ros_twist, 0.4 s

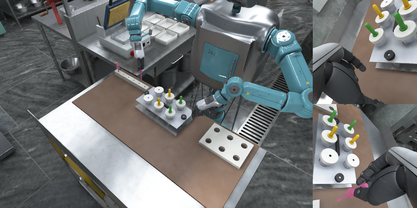R 391 -323 1074, 1 -3 -100, 66 75 -2, 5, tips 15 37 124, 21 57 126, 4 57 125. L 425 105 1003, 0 0 -100, -70 71 0, 46, tips 15 -5 125, 15 -88 126, 6 -43 74. Base. Camera 1056 377 1798, -51 -45 -73, -65 76 -2

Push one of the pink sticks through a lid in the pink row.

right_twist: {linear: {x: 0.128, y: 0.201, z: 0.028}, angular: {x: 0.03, y: 0.02, z: -0.10}}
right_gripper: {position: 0.000}
right_thumb: {thumb_x: 0.000, thumb_y: 0.000, thumb_z: 0.000}
right_index: {index_x: 0.000, index_y: 0.000, index_z: 0.000}
right_middle: {middle_x: 0.000, middle_y: -0.003, middle_z: -0.003}
left_twist: {linear: {x: 0.000, y: 0.000, z: 0.000}, angular: {x: 0.00, y: 0.00, z: 0.00}}
left_gripper: {position: 0.046}
left_thumb: {thumb_x: 0.000, thumb_y: 0.000, thumb_z: 0.000}
left_index: {index_x: 0.000, index_y: 0.000, index_z: 0.000}
left_middle: {middle_x: 0.000, middle_y: 0.000, middle_z: 0.000}
cmd_vel: {linear: {x: 0.000, y: 0.000}, angular: {z: 0.000}}
